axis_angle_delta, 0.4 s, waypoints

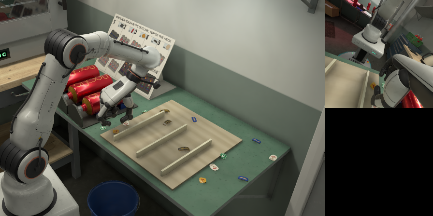R 469 143 49, -3 -1 -100, -99 13 3, 21, tips 24 37 155, 24 96 156, 9 62 105, -14 57 94, -31 56 85. Base. Camera -172 -921 949, 53 65 -55, 80 -60 7

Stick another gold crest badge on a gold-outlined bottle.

position: 0.0 0.0 -0.4; rotation: 0.30 -0.55 0.78 0.7; gripper: 2.1; thumb: 0.0 0.1 0.0; index: 0.0 0.0 0.0; middle: 0.0 0.0 -0.1; ring: 0.0 0.0 0.0; little: 0.0 0.0 0.0
base: 0.0 0.0 0.0
